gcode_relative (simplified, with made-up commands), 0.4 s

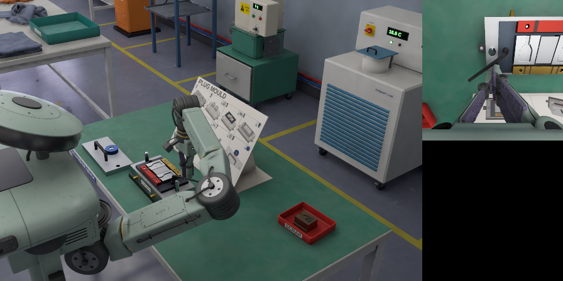R 631 173 101, 0 0 -100, 0 100 0, 0. Base. Camera -31 -950 984, 48 72 -50, 83 -56 0

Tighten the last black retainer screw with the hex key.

G91 G1 X-76.1 Y-1.7 Z0.0
